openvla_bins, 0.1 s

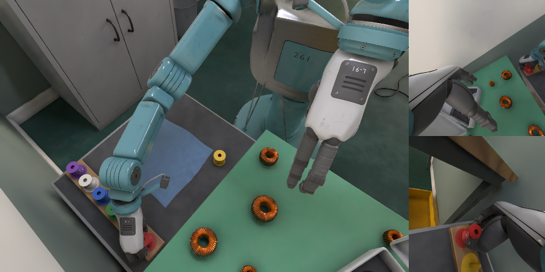R -156 269 648, 2 51 86, -1 86 -51, 30, tips 15 21 124, 22 66 125, 4 65 126. L 143 13 359, 2 51 86, 35 -81 47, 96, tips 15 12 123, 21 -106 124, 4 -106 125. Base. Camera 1358, -2 -51 -86

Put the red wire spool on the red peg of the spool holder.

128 130 132 128 128 128 39 128 125 130 128 130 129 128 129 128 128 128 128 128 128 128 255 128 128 128 128 128 128 128 128 128 128 128 128
